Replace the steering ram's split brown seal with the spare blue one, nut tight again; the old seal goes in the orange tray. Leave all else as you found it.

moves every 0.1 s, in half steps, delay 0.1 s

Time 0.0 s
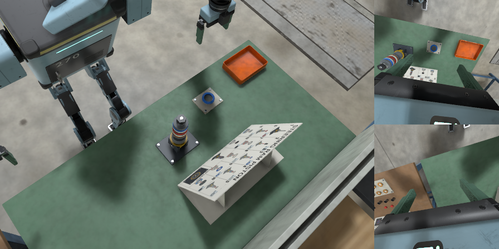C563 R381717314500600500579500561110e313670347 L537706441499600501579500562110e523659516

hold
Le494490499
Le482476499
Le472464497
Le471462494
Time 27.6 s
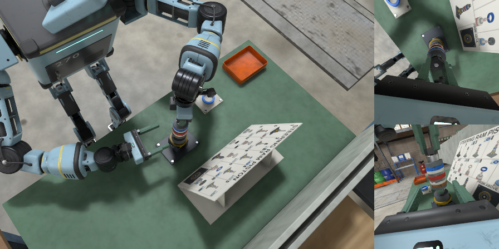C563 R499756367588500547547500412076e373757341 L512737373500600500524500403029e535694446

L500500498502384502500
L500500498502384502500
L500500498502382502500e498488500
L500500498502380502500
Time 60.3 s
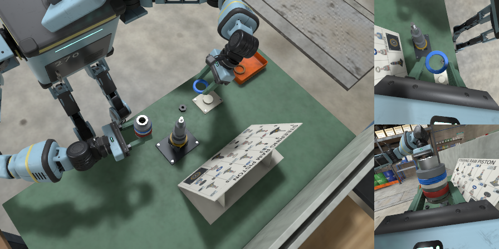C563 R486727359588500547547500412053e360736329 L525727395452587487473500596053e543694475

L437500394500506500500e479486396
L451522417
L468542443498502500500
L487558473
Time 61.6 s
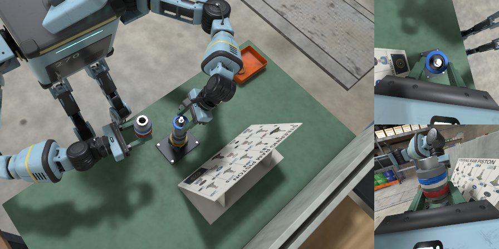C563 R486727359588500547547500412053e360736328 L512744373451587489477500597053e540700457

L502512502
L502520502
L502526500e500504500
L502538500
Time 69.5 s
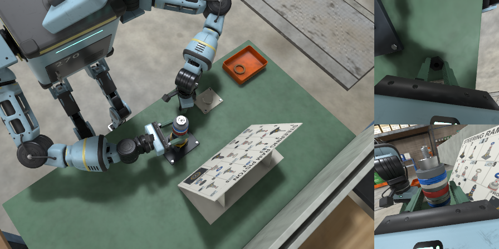C563 R517756375588500547547500412076e390756347 L517795416500600500477500597029e544713483

R496500499 L500496500
R482500490 L500478500500496500500
R463500481 L500454500500492500500
R448500472 L500426500500488500500
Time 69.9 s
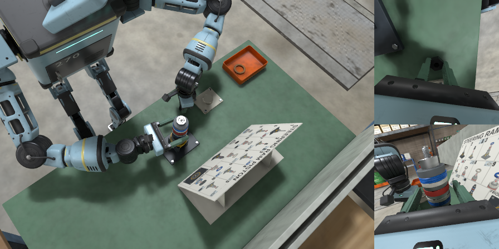C563 R514756374588500547547500412076e386757345 L517792416500600500475500597029e544711484

R441498470 L498406500500484500500
R433496467 L498394500500480500500e501456515
R424492461 L500386500500480500500e500452512
R419486456 L498384500502480502500e498452508
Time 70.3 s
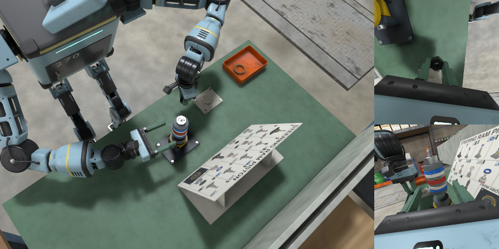C563 R501755367588500547547500412076e372757341 L517772416500600499463501593029e544702488

R419484458 L498384498502480502500
R435486467 L500384492502478500500
R458490477 L500388482500478500500
R480494488 L497394463500478500500
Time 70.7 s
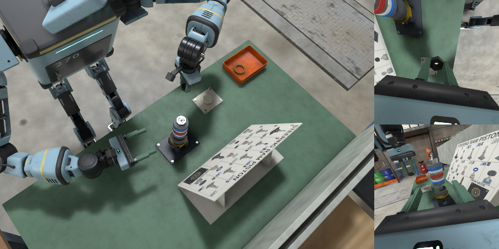C563 R485752359588500547547500412076e358755339 L517747414500600500449500586029e544693487

L495404444500478500500e492448437
Re499494496 L491426419500480500500e485450418
L489448400500482500500e480460402
L489474388502484500500e476480393
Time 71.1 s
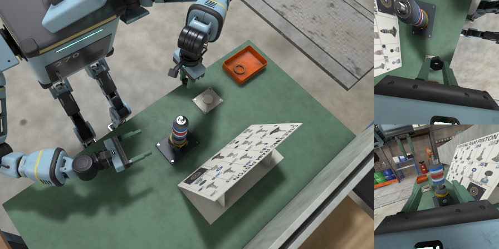C563 R484752358588500547547500412076e358754338 L515729401500600500436500577029e541684470

L490488386498488500500e469484396
L490508396498490500500
L492516413498492500500
L496530446498494500500
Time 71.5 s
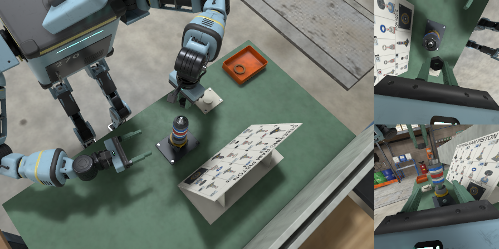C563 R484752357588500547547500412076e358754338 L513727378500600501429499571029e534682450

L500534478
L503524496
hold
R498500500
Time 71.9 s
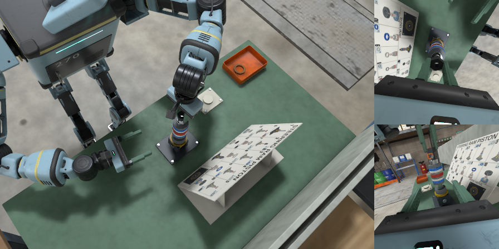C563 R484752358588500547547500412076e358754338 L513732373500600500428500569029e534684447

hold
hold
L500500500
hold
L498502502
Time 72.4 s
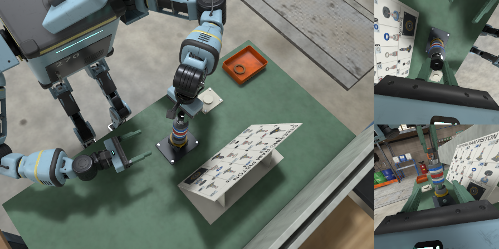C563 R483752357588500547547500412076e357754338 L513732373500600500428500569029e534684447

L498506502
L498508500
L500508500
L500508500
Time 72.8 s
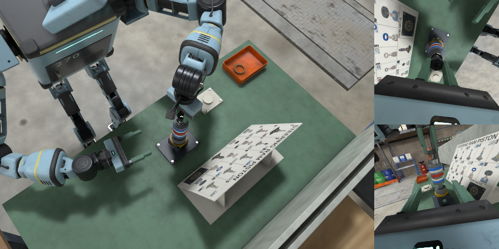C563 R483752357588500547547500412076e357754338 L512734373500600500428500569029e534685447

L500508500
L500508500
L500508500
L500508502
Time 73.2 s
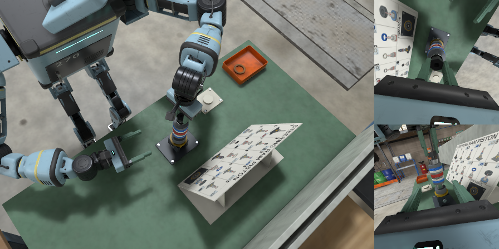C563 R483752357588500547547500412076e357754338 L512736373500600500428500569029e534686447

L500508500
L500508500
L500500500
hold
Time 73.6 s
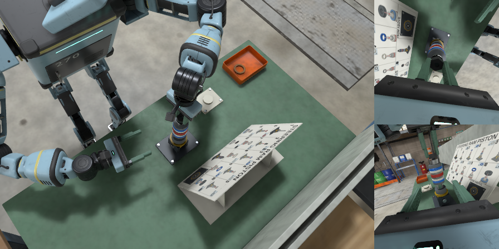C563 R483752357588500547547500412076e357754338 L512736373500600500428500569029e534687447

hold
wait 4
L500500502500508500500
L500500502500542500500
L500500502500582500500
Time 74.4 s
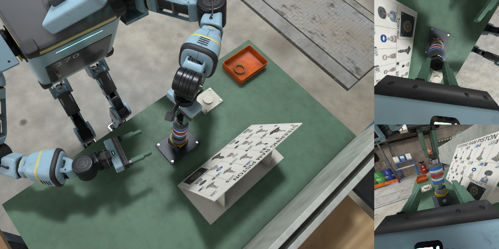C563 R483752357588500547547500412076e357754338 L512736373500600500437500578029e534687447

L500500500500606498500e500508498
L500500500498616498500
L500500500498620498500
L502500500498622498500e502504502
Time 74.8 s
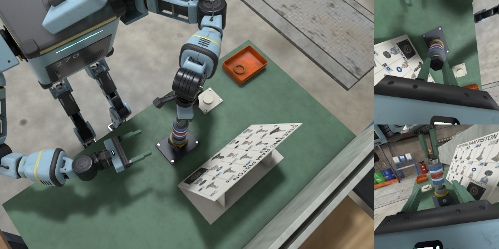C563 R483752357588500547547500412076e357754338 L512737373500600501515499599029e535690447

L500500500496620499500
L500500500496620499500
L500500500496622499500
L500500500496620499500e502508500
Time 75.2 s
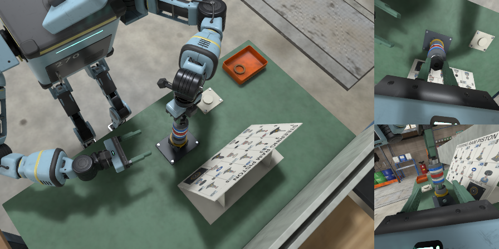C563 R483752357588500547547500412076e357754338 L512737373500600501587499550029e535692446

L500500500496622499500
L500500500496620499500e502502502
L500500500498618500500
L500502500498616500500
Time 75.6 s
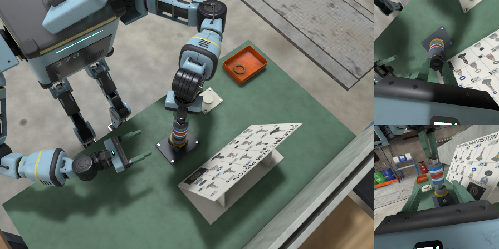C563 R483752357588500547547500412076e357754338 L512737373500600501593500464029e535693446

L500502500498614500500e503508505
L500502500498614500500
L500502500498614500500
L500502500498616502500e502506502
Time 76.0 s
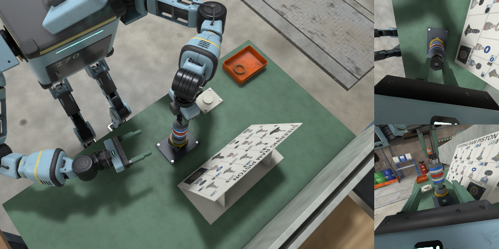C563 R483752357588500547547500412076e357754338 L512737373500600501535501406029e535694446

L500502500498616502500
L500502500496614499500
L500502502496614499500e503506505
L500502502498616502500
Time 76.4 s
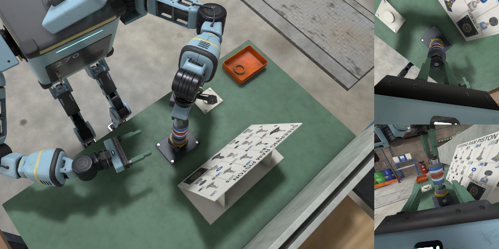C563 R483752357588500547547500412076e357754338 L512737373500600501452501412029e535695446

L500502502498612502500
L500502502498606502500e503506505
L500502502498580502500
L500502502498540502500
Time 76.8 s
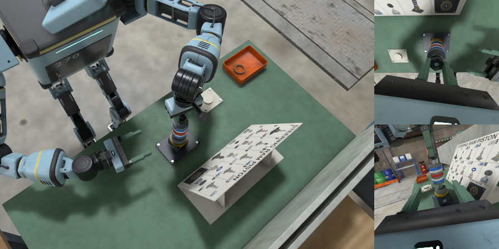C563 R483752357588500547547500412076e357754338 L512737373501600501405501468029e535696445

hold
hold
L500500500500500500500
hold
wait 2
